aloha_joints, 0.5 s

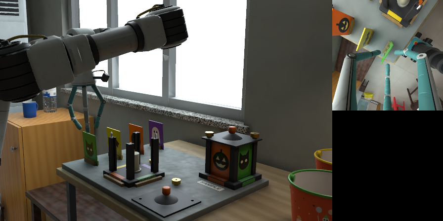R joints 112 18 -96 110 -79 84 95, 389 63 951, 6 0 -100, -100 5 -6, 49, tips 0 -31 200, 26 15 200, -27 15 200. Torso joints 282. Base. Camera -244 -946 1224, 70 70 -18, 71 -71 1
[1.958, 0.306, -1.672, 1.923, -1.374, 1.473, 1.650, 0.28, 0.000, -0.031, 0.200, 0.026, 0.015, 0.200, -0.027, 0.015, 0.200, 0.282, 0.000, 0.000, 0.000]

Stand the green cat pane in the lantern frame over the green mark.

[1.940, 0.299, -1.687, 1.923, -1.396, 1.459, 1.655, 0.20, 0.000, -0.021, 0.200, 0.019, 0.011, 0.199, -0.019, 0.011, 0.200, 0.282, 0.000, 0.000, 0.000]
